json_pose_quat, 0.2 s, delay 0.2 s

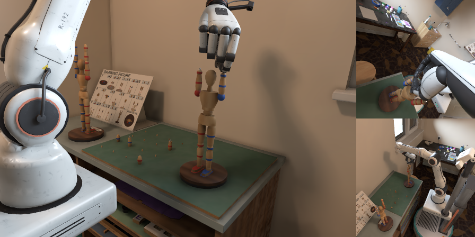R 509 -191 358, -3 1 -100, -79 -62 2, 0, tips 24 55 155, 26 75 157, 10 65 88, -14 61 79, -32 59 72. Base. Camera -158 -517 435, 78 56 -29, 59 -81 4
{"arm": {"position": [0.509, -0.191, 0.358], "rotation": [0.002, 0.899, -0.437, -0.018], "gripper": 0.000, "thumb": [0.024, 0.055, 0.155], "index": [0.026, 0.075, 0.157], "middle": [0.010, 0.065, 0.088], "ring": [-0.014, 0.061, 0.079], "little": [-0.032, 0.059, 0.072]}, "base": [0.000, 0.000, 0.000]}

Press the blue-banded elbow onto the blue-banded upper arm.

{"arm": {"position": [0.509, -0.189, 0.365], "rotation": [0.011, 0.899, -0.437, -0.018], "thumb": [0.024, 0.051, 0.155], "index": [0.026, 0.080, 0.157], "middle": [0.010, 0.064, 0.091], "ring": [-0.015, 0.060, 0.081], "little": [-0.031, 0.058, 0.074]}}
